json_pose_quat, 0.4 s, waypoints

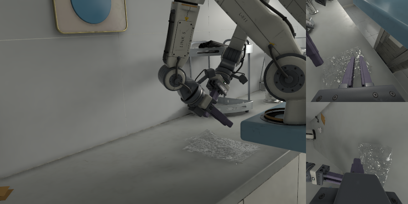R 611 62 119, 2 67 -74, -3 -74 -67, 0. L 502 107 114, -26 -70 -67, -94 35 0, 14. Camera 8 885 379, 71 -67 -20, -70 -71 -7
{"right": {"position": [0.611, 0.062, 0.119], "rotation": [0.359, -0.933, 0.017, -0.005], "gripper": 0.000}, "left": {"position": [0.502, 0.107, 0.114], "rotation": [0.334, 0.522, -0.750, 0.232], "gripper": 0.014}}

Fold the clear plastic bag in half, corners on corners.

{"right": {"position": [0.623, 0.090, 0.069], "rotation": [0.359, -0.933, -0.003, 0.003]}, "left": {"position": [0.484, 0.093, 0.067], "rotation": [0.328, 0.539, -0.738, 0.239]}}
